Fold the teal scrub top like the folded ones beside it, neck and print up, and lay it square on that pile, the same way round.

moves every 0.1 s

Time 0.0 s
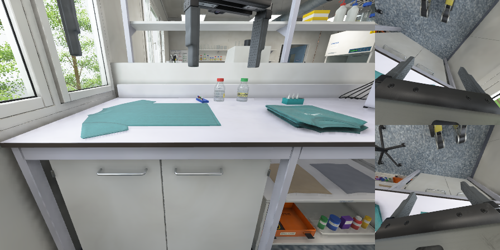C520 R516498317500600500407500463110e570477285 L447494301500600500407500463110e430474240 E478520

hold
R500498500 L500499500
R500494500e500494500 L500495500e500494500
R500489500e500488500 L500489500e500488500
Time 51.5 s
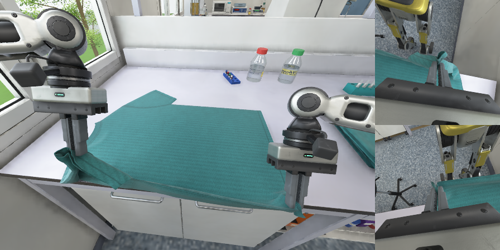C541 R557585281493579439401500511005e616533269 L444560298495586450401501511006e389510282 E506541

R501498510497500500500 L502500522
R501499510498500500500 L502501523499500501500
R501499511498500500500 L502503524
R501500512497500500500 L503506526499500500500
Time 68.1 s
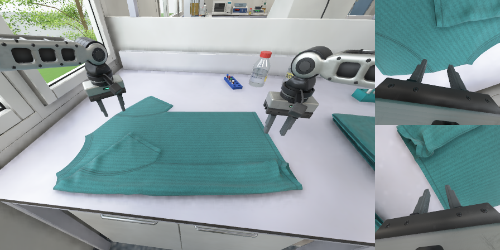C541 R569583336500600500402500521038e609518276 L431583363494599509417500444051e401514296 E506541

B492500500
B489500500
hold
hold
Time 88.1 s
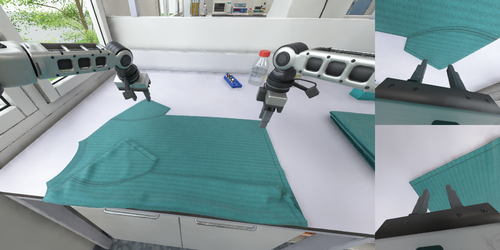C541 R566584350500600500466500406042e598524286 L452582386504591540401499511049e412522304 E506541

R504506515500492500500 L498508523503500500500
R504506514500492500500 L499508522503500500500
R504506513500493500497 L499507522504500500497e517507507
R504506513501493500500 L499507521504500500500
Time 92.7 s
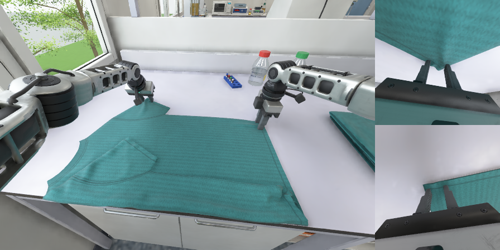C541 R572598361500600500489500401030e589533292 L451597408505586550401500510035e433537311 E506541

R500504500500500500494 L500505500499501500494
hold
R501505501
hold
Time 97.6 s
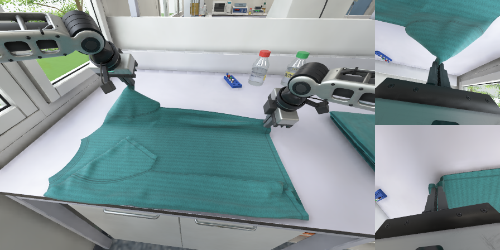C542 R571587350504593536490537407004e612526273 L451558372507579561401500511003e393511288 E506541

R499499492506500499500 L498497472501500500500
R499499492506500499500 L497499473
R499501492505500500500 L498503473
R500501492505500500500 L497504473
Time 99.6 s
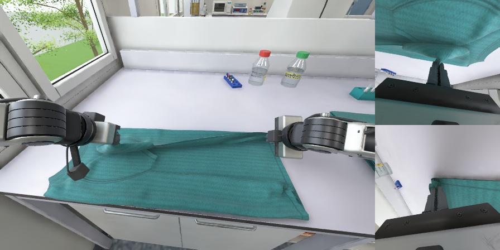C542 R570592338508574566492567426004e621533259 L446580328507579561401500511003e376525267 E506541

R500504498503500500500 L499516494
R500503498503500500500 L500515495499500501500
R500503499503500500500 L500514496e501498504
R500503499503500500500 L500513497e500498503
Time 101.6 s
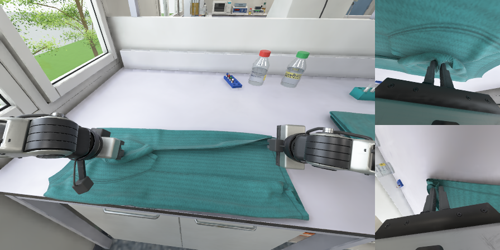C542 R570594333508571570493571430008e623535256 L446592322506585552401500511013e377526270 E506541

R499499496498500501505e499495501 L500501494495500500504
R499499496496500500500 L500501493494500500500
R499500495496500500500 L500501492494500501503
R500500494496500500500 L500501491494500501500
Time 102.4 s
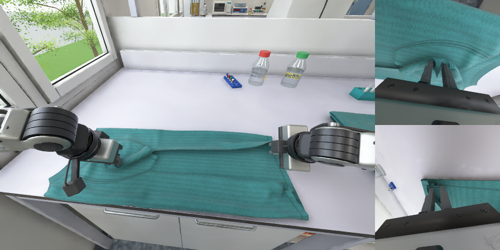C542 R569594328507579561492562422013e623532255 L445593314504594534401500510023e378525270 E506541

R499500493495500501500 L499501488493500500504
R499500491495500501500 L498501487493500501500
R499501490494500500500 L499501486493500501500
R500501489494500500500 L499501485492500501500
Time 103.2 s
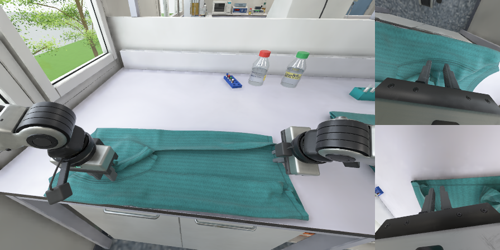C542 R568594320506587549491549413013e624530254 L444594303502599514401500510030e378524270 E506541

R499501491494500501500 L499501488492500500504
R499500493494500501500 L499501489493500501500
R499500495494500501503 L500500491493500501500e502494504
R499500496494500501500 L500500494493500501500
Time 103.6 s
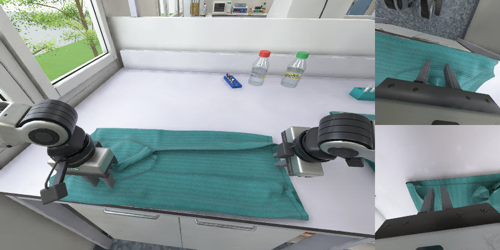C542 R568594316504592540490540409016e624530254 L444594298501600502401501510034e378523271 E506541

R499498497494500500500 L500498496494500501503
R499495498494500500500 L501496497495500501500
R499493499494500500504 L501493498496500500500
R499490499494500501500 L501490498496500500500
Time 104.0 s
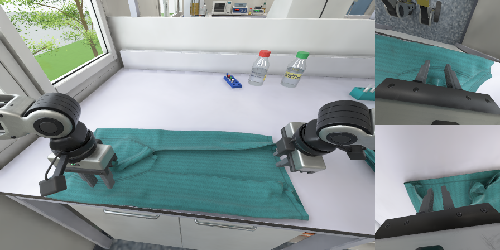C542 R567592316504595531490532406020e623528256 L444591297500600495401500510037e379522272 E506541

R499486498493500501503 L501487498496500500504
R499484498493500501500 L502484498497500500500
R499483499494500501500 L502483499497500501500
R499483499494500500500e497490505 L503483500496500501500
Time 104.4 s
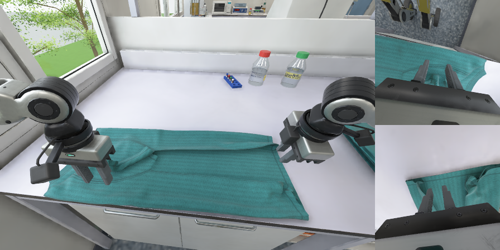C541 R567585315502597522490522403023e622525258 L445585296499599490401500510041e380519273 E506541

R499482500494500500504e496489506 L503482500496500500503
R499482500494500501500e496490505 L503482500496500500500
R499486500495500501500 L502486499
R500493500
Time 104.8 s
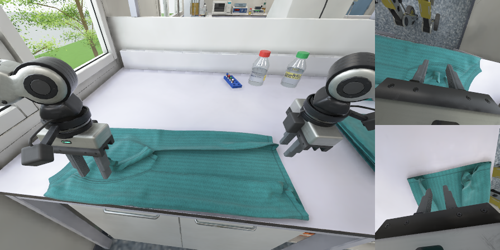C542 R567578315502599515490515402027e620521260 L446578296499599485401501510044e381517274 E506541

L501499500
hold
L500500500
R498500501 L500500502
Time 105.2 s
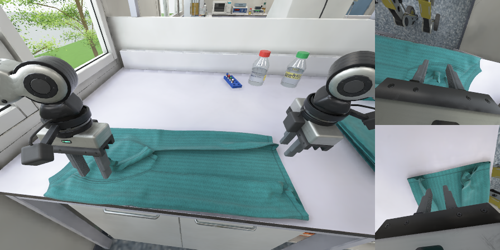C542 R567578315502599515490515402027e620521260 L446578296499599485401501510044e381516275 E506541

R493500503499501500500 L500500505
R487501505499503500497 L500501508
R484501506499503500500 L500501510
R482500506499503500500 L501500511500500500497
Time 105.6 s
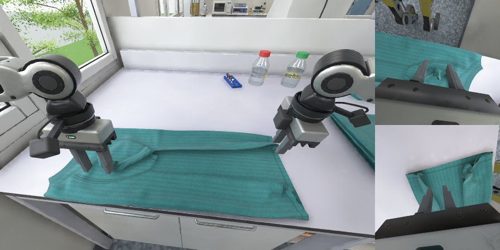C542 R561578317502599513486513402024e618520265 L446578300499599485401501510044e382516276 E506541

R480500506498503501500 L502500512501500500500
R477501507498504501497 L501501514
R475501508498504501500 L501501515501500500500
R473501508498504500500 L501501516e508495508
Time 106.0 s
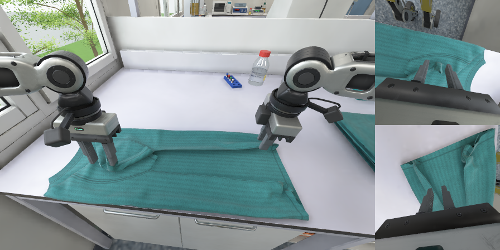C542 R552578320502599510481510402021e611520273 L447578305499599486401500510041e384516279 E506541

R472501509498504500500e478495522 L502501517501500500500
R471502509498505501496e475494522 L501502517501500500496
R470501509497505501500e475498521 L501502518501500500500
R469502509497505501497e475501520 L501502518501500500500
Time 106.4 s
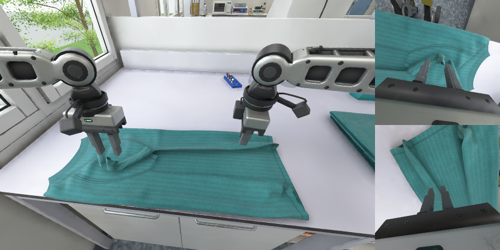C541 R538579324502600506474506404014e601518283 L448579313499599487401500510037e387514282 E506541

R469503509497505501500e474502519 L502502518
R468502509498505501500e472501518 L502503518502500500497
R468502509498505501500e472501516 L501503519
R469503508498505501496 L501503518
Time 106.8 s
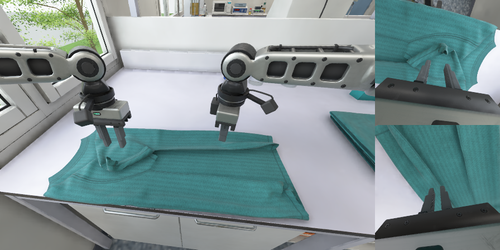C542 R524580328501600502466502406010e588518291 L448580321499599489401500510034e390514286 E506541

R470504508498505501500 L501503517
R470505508499505501500 L502504516501500500496
R471506508500504500500 L501506516
R473508508500503500500 L501507515
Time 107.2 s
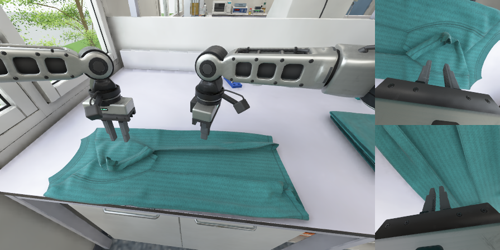C542 R512582331501600500460500408010e576520297 L449582328499599489401500510030e394514289 E506541

R475510507500503500500 L501507514
R476511506501503501503 L501507513500500500496
R478511506501502500500e478504504 L501507512
R481510505500502500494e480503503 L501508510
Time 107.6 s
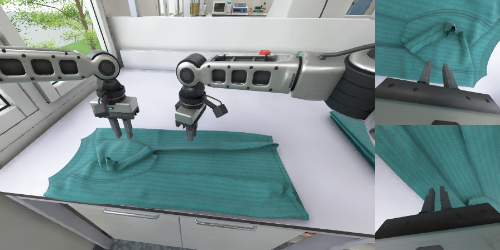C542 R502587334501600500456500410011e565523299 L449585334499599489401500510026e397516293 E506541

R483509505500502500500 L500507509
R485508504 L500506508
R487507503501501500500 L500505507
R491505502 L500503505501500500497
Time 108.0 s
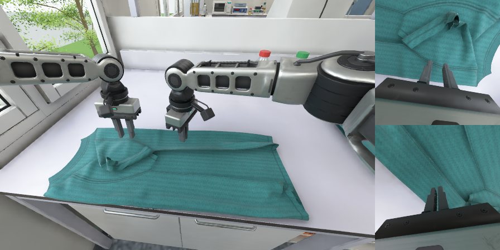C542 R496590336501600500454501411005e558526300 L449588337499599489401500510025e399517294 E506541

R496502501500501500500 L501501502
hold
L500500500
hold
R500500500
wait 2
R501501500500499500500 L499501499500498500503
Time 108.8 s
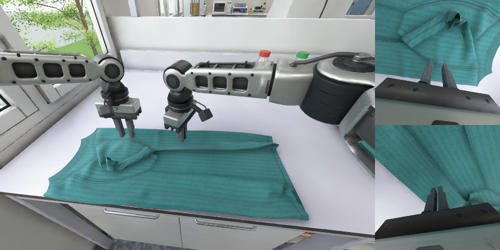C542 R495591336501600500454500411005e557526300 L449588337499599490401500510023e399517295 E506541

R503502500500497500500 L499503497500495500506
R505503499500496501500 L498504495500493500500
R505504499500496501500 L497504495501492500504
R506504499500495500500 L497505495501490500500
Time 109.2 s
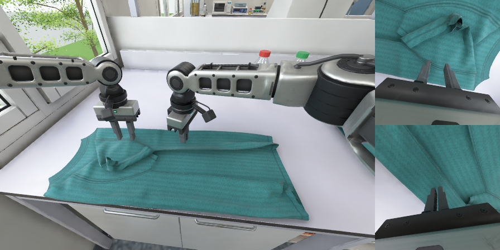C542 R497591336500600500458500409005e559527300 L449589336499600490400500503033e397518293 E506541

R506504498500494500500 L497505494501488500504e495498495
R507505499500494500500 L496506493501488500500
R508505499500494500500 L496506493502488500503
R507505499500494500500 L495506493501488501500
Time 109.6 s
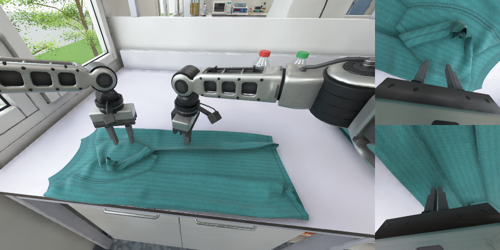C542 R500594335500600500467500406005e562528300 L447592333501600493401500483040e394518291 E506541

R507505499500494500500 L496506493501488501503
R507504499500494500500 L497505494501489500500
R506503499500495500500 L497504495501490500500
R504503499500496500500 L497504496501492500500
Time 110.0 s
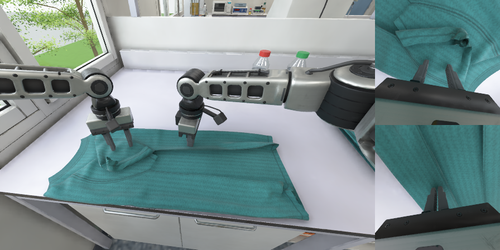C542 R502595335500600500474500403005e565529300 L446594330502600494405500469043e392519289 E506541

R503503499500497500500 L498503497501494500500
hold
R501500500 L500501499500499500503
hold
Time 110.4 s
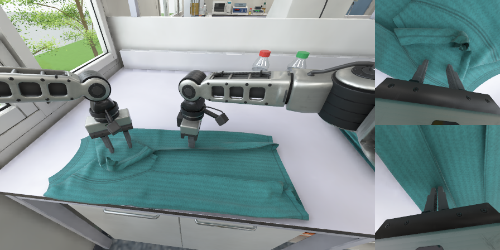C542 R503596334500600500477500403005e566529300 L445595329502600495408500462046e391519288 E506541

L500500500500500500497
R500500500
hold
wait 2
R500501500
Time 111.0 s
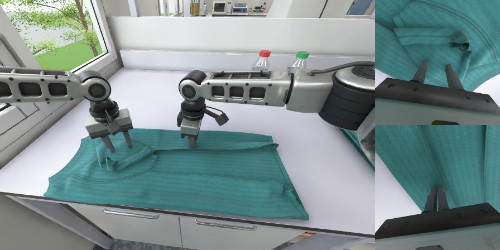C542 R504596334500600500477500403005e566529300 L445595329502600495408500462043e391519288 E506541

R500502500 L500500500500500500503
R500502500
R500502500
R500502500 L500500500500500500497
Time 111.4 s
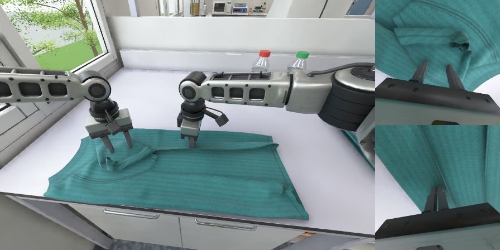C542 R504597334500600500477500403005e566529300 L445595329502600495408500462046e391519288 E506541

hold
hold
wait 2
L500501498
L501502495500499500500
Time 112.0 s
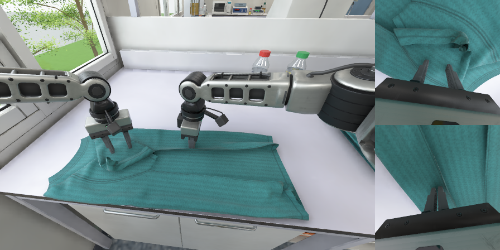C542 R504597334500600500477500403005e566529300 L445595329502600495408500462043e391519288 E506541

L501502494500499500503
L501501494500499500500
L502501493
L502500493499499500500
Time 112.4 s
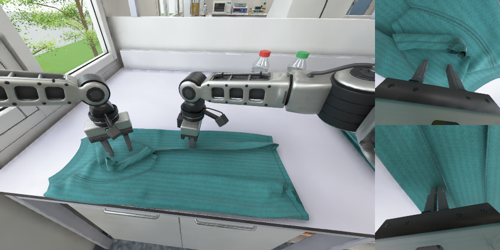C542 R504597334500600500477500403005e566529300 L446596326502600495408500460046e390519287 E506541

L502500492
L503500490
L504500489
L504500489499499499500
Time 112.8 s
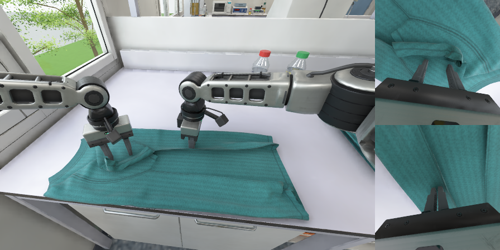C541 R504597334500600500477500403005e566529300 L447596322502600495408500460046e389519286 E506541

L504500488e498497497
L504500487
L504500487
L504500487499500500500
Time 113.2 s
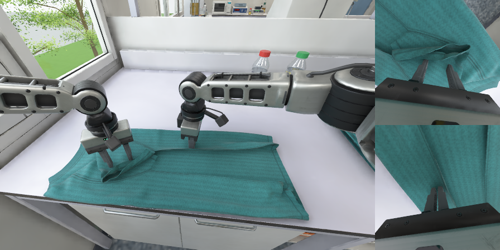C542 R504597334500600500477500403005e566530300 L449596316503600494409500459046e388519285 E506541

L505500487
L505500486499499499500
L505500486
L504500487499500500503
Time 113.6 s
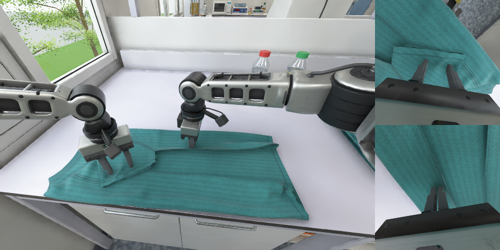C541 R504597334500600500477500403005e566530300 L451596310504600493409500458046e387519284 E506541

L504500488499500500500
L504500488
L504500489499500499497
L504500490
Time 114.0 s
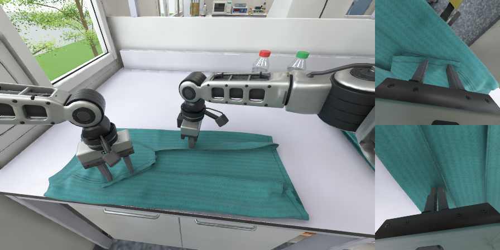C541 R504597334500600500477500403005e566530300 L452596305504600492409500458046e387519283 E506541

L503500491499499500503
L503500492
L502500493
L501499494500501500500
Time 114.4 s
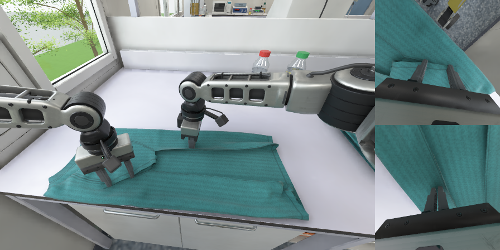C542 R504597334500600500477500403005e566530300 L453596302504600491409500457049e387519283 E506541

L500495495500502500500
L500492495500502500500
L499489496500502500500
L498488496e497493494
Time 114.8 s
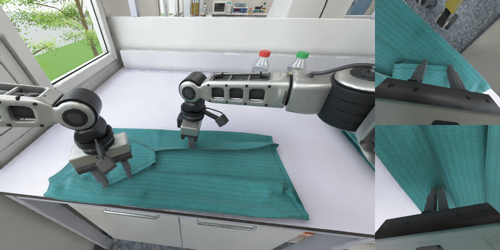C542 R504597334500600500477500403005e566530300 L453592300504600491408500460049e386519282 E506541

L497487496499502500500
L498488497
L499493499500501500500
hold
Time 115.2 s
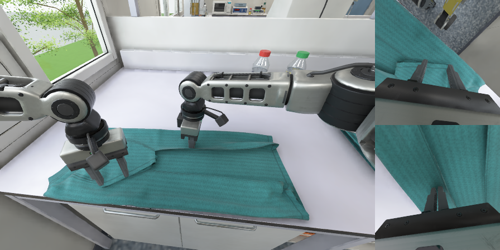C542 R504597334500600500477500403005e566529300 L453588299504599490408500462049e385516280 E506541

hold
R501495500500503500504 L500498501500501500503
R502490501500506500508 L501497502
R503486501500508500500 L502496502501501500500
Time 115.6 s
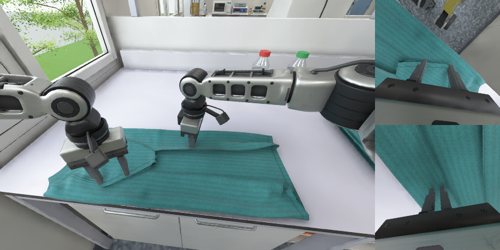C542 R504594334500600500472500404013e566528299 L453587299504599491407500463052e385516280 E506541

R504485501500509500505 L503496503501502500500
R505486501499509500500 L504496503501502500500
R506489502499510500506 L505497504501502500503
R508492503500510500500 L505498504501502501500
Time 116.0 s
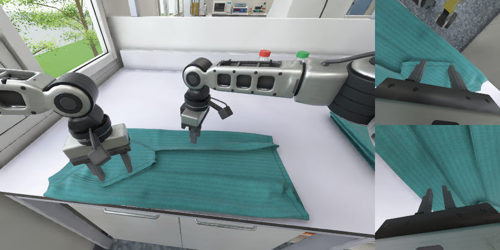C542 R506589335500600500460500408024e568526299 L454585301503600492406500465055e386515281 E506541

R509495502500511500507 L506499504501503501500
R511498502500512500500 L509500505501504500500
R514500503500513500507 L511500506501505500503
R520500504500513500500e513496497 L515500507501505500500
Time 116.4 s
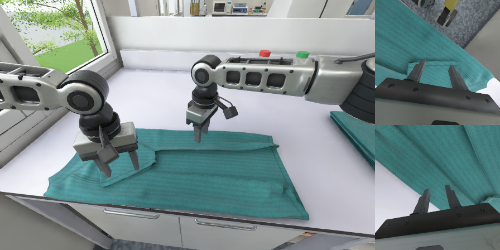C542 R512588336500600500442500418038e572525298 L459585303502600494404500472058e390514285 E506541

R524500504500513500508e517494495 L518500508501506500500
R527500505500514500500 L520501509501506500500
R530500505500514500508 L522501510501506500500
R533500505500514499500 L524501511501506500500
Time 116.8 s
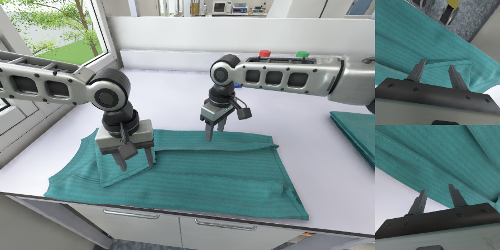C542 R522588338499600500429500430054e580524295 L466586307501600495402500479058e398512292 E506541

R534500505500515499507 L525501511502506500504
R534500505500515500500 L525501511502506500500
R534500505500514500508 L525501511502506500500e527496515
R532500505499514500500 L525502511501506500500
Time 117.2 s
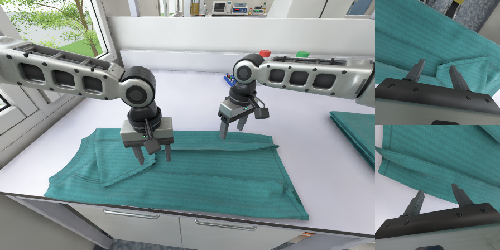C542 R539588340500600500414500449069e590524291 L479586312500600497401500489062e409511300 E506541

R530500505499514500507 L523502510501506500500
R526501504500514500500 L520502509502505500500
R523500503500514500508e511498493 L518502508502505500504
R519500502500514500500e508495494 L515502507501506499500
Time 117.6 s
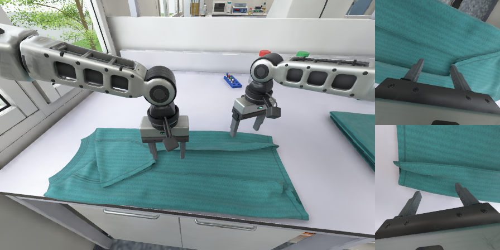C542 R549588342500600500406499466084e596524288 L486587315500600499400500496066e418511304 E506541

R514500502500513500500e506499496 L512502506501506499500
R510501502500511499500e504500497 L509503504501505500500
R507502501500510499500 L507505504501504500500
R505506501500508500500 L505508502500503500500
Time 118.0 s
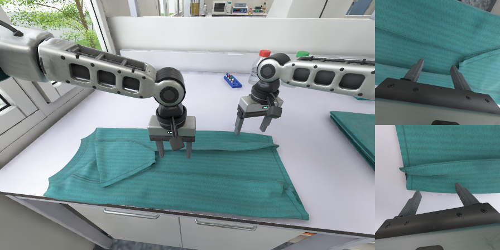C542 R554589342500600500401500485084e598523286 L491589317500600500400500505066e422512306 E506541

R503509501500507500503 L504510502500503500500
R503511500500507500500 L504512502500503500500
R502511500500506500500 L503514501500503500500
R502511500500506500500 L502513501500503500500
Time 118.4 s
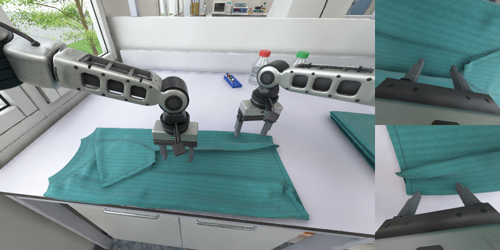C542 R555593343500600500400500495087e598526286 L492594318500600499400500509066e425515307 E506541

R501511500500505500500 L502512501
R500507500500503500500 L501507501501501500500
hold
hold
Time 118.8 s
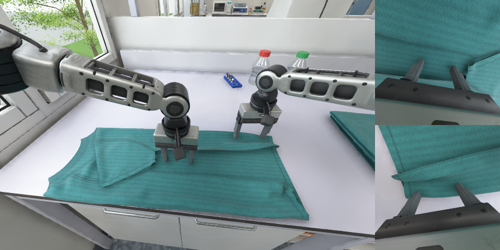C542 R555595343500600500400500499087e598527286 L493597318500600500401500511066e426517308 E506541

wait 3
L500501500
L500502500
L500502500
L500502500
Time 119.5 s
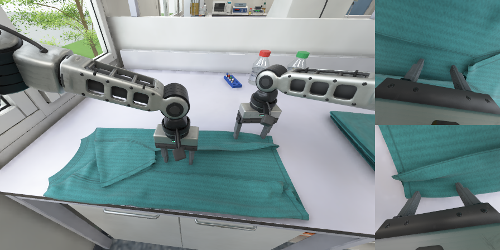C542 R555595343500600500400500498087e598527286 L493597318500600500401500511066e426517308 E506541

L500502500
L500502500
L500502500
L500502500
